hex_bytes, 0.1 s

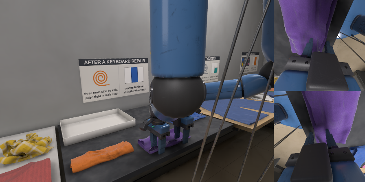R 204 375 650, -2 100 4, -50 -4 86, 42. L 78 375 578, -2 100 4, 51 5 -86, 42. Base. Camera 388, -1 20 98, 100 4 0

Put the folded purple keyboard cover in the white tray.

8008008007F68008019568027F180880F7FF7FE94E800800800
